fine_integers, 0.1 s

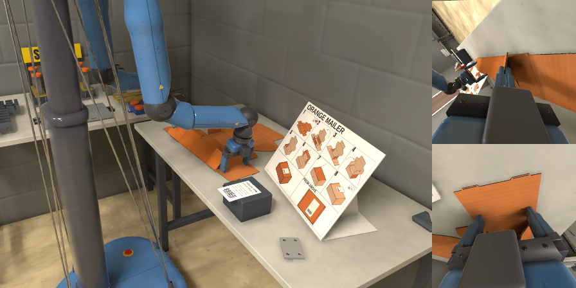R 415 -201 18, 0 26 -97, -100 0 0, 94. L 355 161 59, -5 -75 -66, 60 51 -62, 2. Base. Camera -344 -1199 725, 50 74 -44, 84 -55 3
41544,-20141,1779,-20803,20830,2721,9399,35471,16084,5895,8783,25274,-11656,177,0,0,0

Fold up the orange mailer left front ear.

41447,-20048,1213,-20810,20758,2754,9400,34967,16352,5607,10506,22946,-11307,4,9,-5,-1
